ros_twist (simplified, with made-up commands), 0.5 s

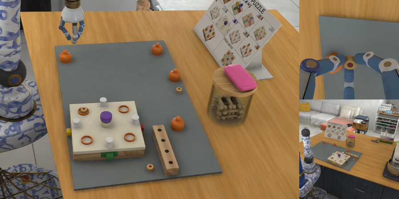R 327 214 87, 0 0 -100, 86 -51 0, 19, tips 0 -16 146, 16 9 146, -16 9 146. Base. Camera 13 -1401 1152, 30 71 -64, 94 -32 9

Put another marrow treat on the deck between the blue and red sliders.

twist: {linear: {x: 0.047, y: -0.234, z: 0.027}, angular: {x: 0.00, y: 0.00, z: 0.00}}
gripper: {position: 0.004}
thumb: {thumb_x: 0.000, thumb_y: 0.000, thumb_z: 0.000}
index: {index_x: 0.003, index_y: 0.001, index_z: 0.002}
middle: {middle_x: -0.003, middle_y: 0.001, middle_z: 0.000}
cmd_vel: {linear: {x: 0.000, y: 0.000}, angular: {z: 0.000}}
